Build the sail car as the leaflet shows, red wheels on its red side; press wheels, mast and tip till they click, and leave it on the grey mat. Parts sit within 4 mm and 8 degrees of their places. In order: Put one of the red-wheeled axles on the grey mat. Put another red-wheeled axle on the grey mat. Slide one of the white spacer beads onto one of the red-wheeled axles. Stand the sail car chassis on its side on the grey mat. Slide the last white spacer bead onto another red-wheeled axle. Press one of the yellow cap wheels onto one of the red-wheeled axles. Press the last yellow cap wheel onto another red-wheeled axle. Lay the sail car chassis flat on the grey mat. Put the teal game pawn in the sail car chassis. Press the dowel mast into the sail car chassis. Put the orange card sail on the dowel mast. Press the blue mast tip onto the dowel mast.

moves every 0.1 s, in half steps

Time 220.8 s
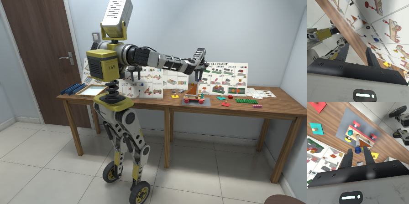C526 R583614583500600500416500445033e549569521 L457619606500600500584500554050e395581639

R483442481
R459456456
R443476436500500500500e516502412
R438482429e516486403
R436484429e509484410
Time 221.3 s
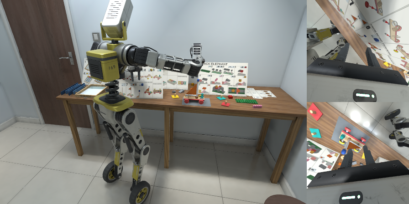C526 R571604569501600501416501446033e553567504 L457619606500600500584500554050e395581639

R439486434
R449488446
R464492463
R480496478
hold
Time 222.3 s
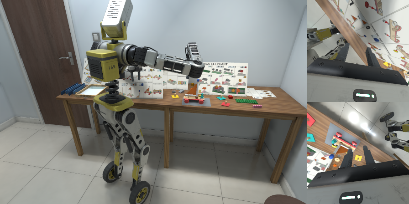C526 R561601558500600500416500446033e553565489 L457619606500600500584500554050e395581639

hold
hold
hold
hold
hold
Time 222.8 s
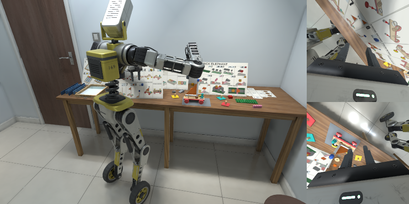C526 R561601559500600500416500446033e553565489 L457619606500600500584500554050e395581639

done
